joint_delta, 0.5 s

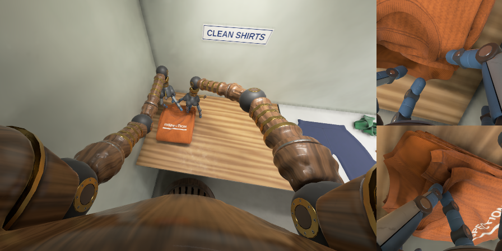R joints 6 68 -101 50 90 -64 -111, 755 59 898, -9 16 -98, -90 42 16, 0, tips 0 -5 181, 116 0 177, 0 12 184, -116 0 177. L joints 7 41 -14 56 13 -106 -26, 773 231 933, -18 -5 -98, -84 53 13, 58, tips 0 28 177, 139 0 163, 0 -49 179, -138 0 164. Torso joints 543. Base. Head 5 60. Camera 106 7 1770, 49 4 -87, 9 -100 0

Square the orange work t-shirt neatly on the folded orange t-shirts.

R500500500501500500500500t500531481i500500500m500455467r499500500 L496512497478504499487482t500497501i507500494m500515499r492500493 B500500500
